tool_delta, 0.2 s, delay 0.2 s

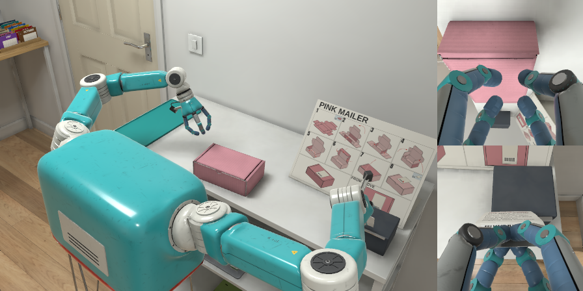R 395 794 848, 43 69 58, 28 51 -82, 0, tips 0 -6 121, 7 0 121, 0 6 122, -7 0 122. L -52 828 1315, 43 86 -27, -16 36 92, 26, tips 0 20 123, 20 0 123, 0 -20 123, -20 0 123. Base. Camera 968, 1 56 83, 100 -1 0

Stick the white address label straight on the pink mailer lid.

R436418491503495498500t500507496i487500492m500484490r514500491 L500500500500500500499t500500500i500500500m500500500r500500500 B500500500
